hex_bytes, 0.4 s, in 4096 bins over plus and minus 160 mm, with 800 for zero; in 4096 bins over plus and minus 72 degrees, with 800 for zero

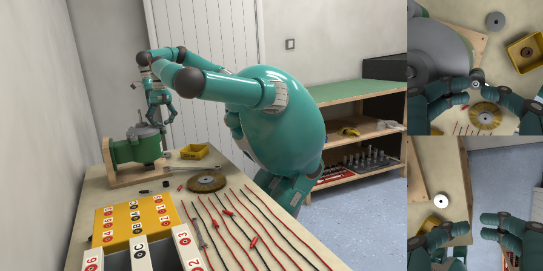R -281 267 1413, 1 100 1, -23 0 97, 13, tips 0 -16 130, 12 14 131, -12 14 131. L -201 292 1150, -10 100 -2, 86 9 51, 14, tips 0 16 130, 12 -15 130, -12 -15 131. Base. Camera 1282, -3 29 96, 99 12 0

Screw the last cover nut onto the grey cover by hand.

800800800800800800E4E80080080080080080080080080082583C8028067FE27DE3F800800800800800800800800800800800800
